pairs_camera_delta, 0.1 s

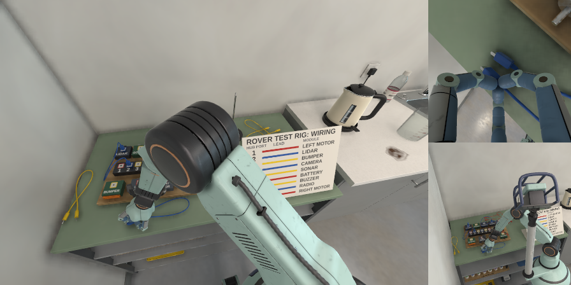R -310 310 650, -46 70 55, 85 15 51, 4, tips 0 -13 128, 9 2 132, -9 3 132. Base. Camera 1554, 0 -68 -73

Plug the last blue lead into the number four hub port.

position x=+0 y=-20 z=-22 rotation rx=-0.2 ry=+0.1 rz=+0.0 grip=-4 thumb thumb_x=+0 thumb_y=+3 thumb_z=+0 index index_x=-12 index_y=-4 index_z=-8 middle middle_x=+10 middle_y=-3 middle_z=-7 | base forward=+0 left=+0 turn_left=+0.0
